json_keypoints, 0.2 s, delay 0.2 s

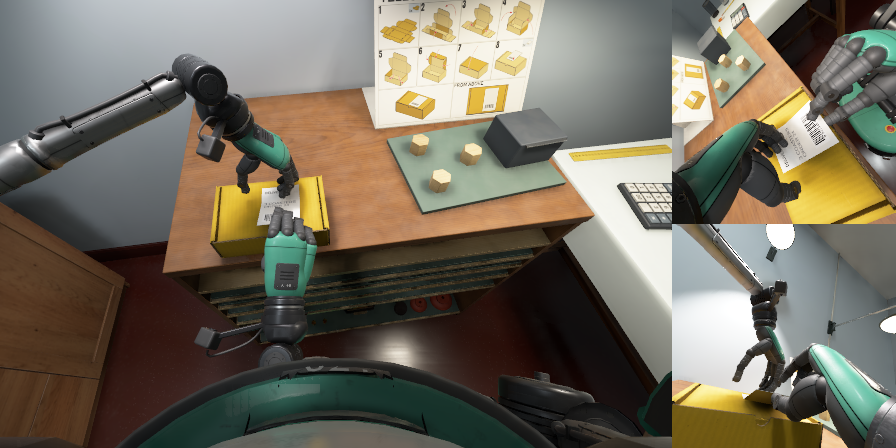R 368 102 935, 91 18 -36, 40 -22 89, 9, tips 16 30 124, 15 64 126, 7 44 74, -10 40 66, -22 39 60. L 452 139 920, -5 31 -95, -16 94 31, 53, tips 15 -14 124, 21 -83 125, 4 -80 125, -12 -80 122, -27 -83 109. Base. Head 0 54. Camera 95 -1 1358, 54 0 -84, 0 -100 0
{"right": {"points": [258.1, 80.2, 978.6, 362.0, 105.3, 922.1, 373.6, 98.7, 948.0], "thumb": [15.9, 30.0, 124.3], "index": [15.1, 64.2, 125.7], "middle": [6.5, 43.9, 74.3], "ring": [-9.7, 40.2, 65.9], "little": [-21.6, 38.7, 59.8]}, "left": {"points": [458.6, 102.5, 1034.1, 446.6, 173.5, 931.5, 458.1, 105.3, 908.7], "thumb": [15.2, -13.7, 124.2], "index": [21.3, -82.8, 125.5], "middle": [4.4, -80.2, 125.1], "ring": [-12.2, -80.2, 121.5], "little": [-27.5, -82.5, 109.2]}, "base": [0.0, 0.0, 0.000], "head": [0.000, 0.949]}

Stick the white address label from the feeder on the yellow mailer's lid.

{"right": {"points": [258.0, 80.6, 978.7, 361.7, 105.8, 922.0, 373.2, 99.4, 947.4], "thumb": [15.1, 30.9, 124.0], "index": [15.0, 64.0, 125.7], "middle": [6.5, 43.9, 74.5], "ring": [-9.8, 40.4, 65.1], "little": [-21.4, 39.5, 59.3]}, "left": {"points": [460.6, 104.7, 1024.8, 447.7, 179.1, 924.3, 460.0, 109.7, 899.2], "thumb": [15.5, -13.2, 124.8], "index": [19.3, -85.8, 125.5], "middle": [4.4, -80.3, 125.1], "ring": [-12.2, -80.3, 121.6], "little": [-27.5, -82.7, 109.2]}, "base": [0.2, 0.1, 0.000]}
